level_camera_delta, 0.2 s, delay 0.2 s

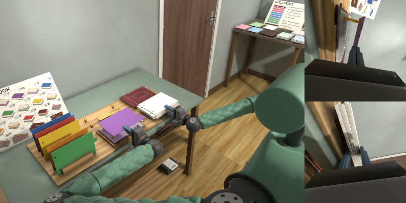R 83 891 1224, -70 0 72, 0 -100 -1, 29. L -143 849 998, -70 0 72, 0 -100 0, 1. Base. Camera 1733, 0 56 83, 100 1 0

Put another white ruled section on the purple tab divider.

R520501479500500500499 L500502501500500500499 B500500500
